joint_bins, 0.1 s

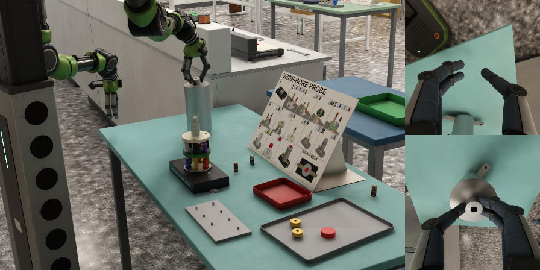R joints -41 40 46 -32 -60 -125, 617 171 980, 0 0 -100, -100 9 0, 20, tips 0 -18 144, 12 19 146, -12 19 146. L joints 25 -16 99 -21 -48 -146, 373 392 855, 0 -1 -100, 64 77 0, 30, tips 0 24 145, 12 -23 146, -12 -22 146. Torso joints 785. Base. Camera -608 -1484 1511, 56 75 -34, 79 -61 -5

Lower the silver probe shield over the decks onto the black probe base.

127 121 146 133 121 117 10 128 128 128 128 128 128 128 128 128 128 128 128 128 128 128 60 128 128 128 128 128 128 128 128 128 128 128 128 128
